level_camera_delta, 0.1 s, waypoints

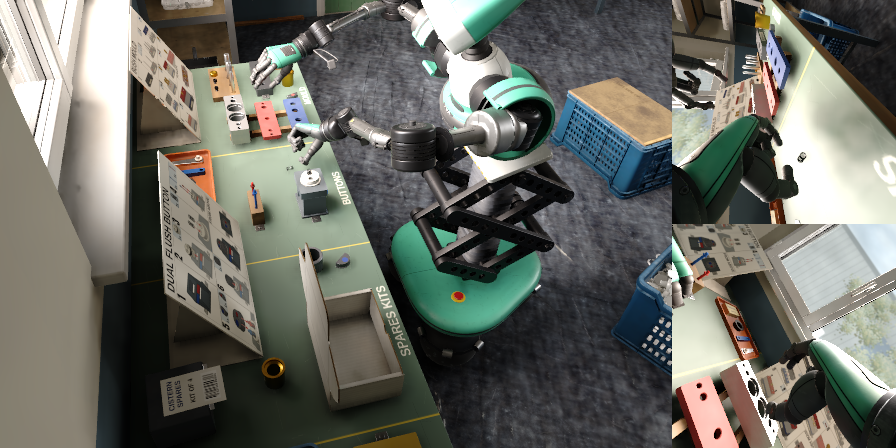R -206 878 1481, -61 79 -6, -56 -48 -68, 61, tips 15 9 124, 24 85 126, 6 84 125, -10 40 66, -21 39 59. L -112 1006 1295, -62 74 -27, 41 2 -91, 19, tips 17 -24 107, 17 -71 108, 6 -44 74, -10 -40 66, -21 -39 60. Base. Camera 1047, 0 70 71, 100 0 0

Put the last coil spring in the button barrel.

R500500499500500500499t500500500i499501499m500501500r500500500l500500500 L496508498500500500501t500500500i500500500m500500500r500499500l500499499 B500500500
